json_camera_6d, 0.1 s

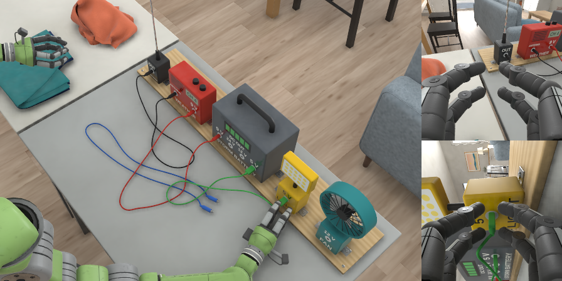R 207 203 1402, 56 -68 47, -3 55 83, 15, tips 18 -15 146, 18 15 146, -18 16 147, -18 -16 147. L -485 -294 1586, 91 -10 41, 33 77 -54, 15, tips 18 16 147, 18 -16 147, -18 -16 146, -18 16 147. Base. Camera 1331, 0 -57 -82
{"right": {"position": [0.207, 0.203, 1.402], "rotation": [0.829, 0.482, -0.285, -0.034, 0.552, 0.833], "gripper": 0.015, "thumb": [0.018, -0.015, 0.146], "index": [0.018, 0.015, 0.146], "middle": [-0.018, 0.016, 0.147], "ring": [-0.018, -0.016, 0.147]}, "left": {"position": [-0.485, -0.294, 1.586], "rotation": [0.261, -0.624, -0.736, 0.328, 0.775, -0.540], "gripper": 0.015, "thumb": [0.018, 0.016, 0.147], "index": [0.018, -0.016, 0.147], "middle": [-0.018, -0.016, 0.146], "ring": [-0.018, 0.016, 0.147]}, "base": [0.000, 0.000, 0.000]}

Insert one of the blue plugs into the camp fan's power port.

{"right": {"position": [0.217, 0.231, 1.381], "rotation": [0.796, 0.519, -0.311, -0.034, 0.551, 0.834], "gripper": 0.015, "thumb": [0.018, -0.015, 0.146], "index": [0.018, 0.015, 0.146], "middle": [-0.018, 0.016, 0.146], "ring": [-0.018, -0.016, 0.146]}, "left": {"position": [-0.484, -0.294, 1.586], "rotation": [0.262, -0.623, -0.737, 0.328, 0.775, -0.539], "gripper": 0.015, "thumb": [0.018, 0.016, 0.147], "index": [0.018, -0.016, 0.146], "middle": [-0.018, -0.016, 0.146], "ring": [-0.018, 0.016, 0.147]}, "base": [0.000, 0.000, 0.000]}
